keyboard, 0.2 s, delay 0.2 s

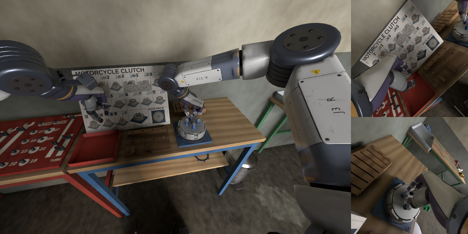R 78 370 448, 0 100 0, 97 0 24, 8, tips 15 30 124, 16 64 125, 6 43 74, -10 40 66, -21 39 60. L -252 274 325, 0 100 0, -9 0 -100, 11, tips 15 -28 124, 15 -66 126, 7 -43 74, -10 -40 66, -22 -39 59. Base. Camera 1307, 0 65 76, 100 0 0

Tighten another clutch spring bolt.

R> w1 q24
